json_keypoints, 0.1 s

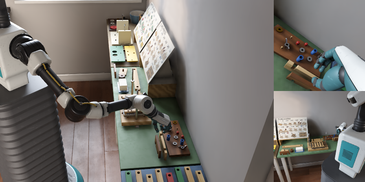R 403 -659 134, 0 1 -100, 76 -65 -1, 18, tips 15 30 125, 24 63 125, 6 64 125, -10 40 66, -21 39 60. Base. Camera -560 -1348 1195, 61 55 -57, 68 -73 3
{"arm": {"points": [403.3, -660.0, 253.9, 388.6, -646.6, 134.1, 417.7, -671.5, 133.8], "thumb": [15.1, 30.1, 124.6], "index": [23.7, 63.3, 124.9], "middle": [6.1, 63.6, 125.3], "ring": [-9.8, 40.1, 66.2], "little": [-21.0, 39.4, 59.6]}, "base": [0.0, 0.0, 0.000]}

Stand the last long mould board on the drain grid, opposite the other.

{"arm": {"points": [412.7, -674.2, 228.8, 398.3, -661.9, 108.8, 427.0, -686.6, 108.8], "thumb": [15.3, 30.2, 124.6], "index": [23.8, 63.1, 125.1], "middle": [6.0, 62.7, 125.3], "little": [-21.4, 39.3, 59.0]}, "base": [0.2, 0.1, 0.000]}
